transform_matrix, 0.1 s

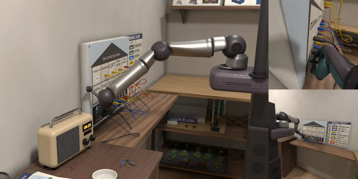R 710 147 97, 50 -17 -85, -8 -99 15, 0, tips 13 36 105, 19 56 108, 7 46 63, -10 43 55, -22 42 50. Base. Camera 32 1565 624, 31 -92 -24, -95 -32 1
matrix: 0.863 -0.083 0.498 0.710 0.003 -0.986 -0.169 0.147 0.505 0.147 -0.851 0.097; gripper: 0.000; thumb: 0.013 0.036 0.105; index: 0.019 0.056 0.108; middle: 0.007 0.046 0.063; ring: -0.010 0.043 0.055; little: -0.022 0.042 0.050
base: 0.000 0.000 0.000

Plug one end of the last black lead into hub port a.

matrix: 0.861 -0.084 0.501 0.710 0.002 -0.985 -0.170 0.145 0.508 0.147 -0.849 0.098; thumb: 0.013 0.035 0.105; index: 0.019 0.057 0.108; ring: -0.010 0.044 0.055
